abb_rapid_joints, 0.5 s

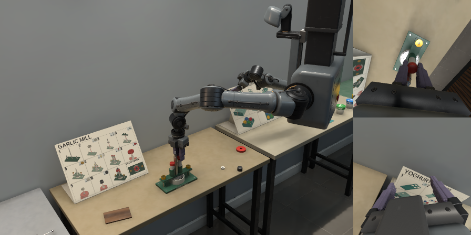R joints 20 49 -29 134 23 -100 3, 514 -337 1140, 71 -40 -58, -3 -84 54, 94. L joints 104 39 -128 83 -62 15 -145, 553 321 964, 0 -1 -100, -99 15 0, 25. Torso joints 479. Base. Camera -252 1641 1919, 47 -77 -43, -86 -51 -4
T_ROB_R: MoveAbsJ [20.0,48.7,-28.5,133.6,22.9,-99.9,2.5], vmax, fine, tool0;
T_ROB_R: g_MoveTo 94.0;
T_ROB_L: MoveAbsJ [103.8,38.6,-128.2,82.7,-61.6,14.8,-144.6], vmax, fine, tool0;
T_ROB_L: g_MoveTo 24.9;
Set_torso [479.1];
Set_base [0.0,0.0,0.0];

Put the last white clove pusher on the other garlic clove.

T_ROB_L: MoveAbsJ [103.1,38.8,-128.2,83.0,-60.7,13.9,-144.5], vmax, fine, tool0;
T_ROB_L: g_MoveTo 0.5;
Set_base [0.1,0.2,0.0];
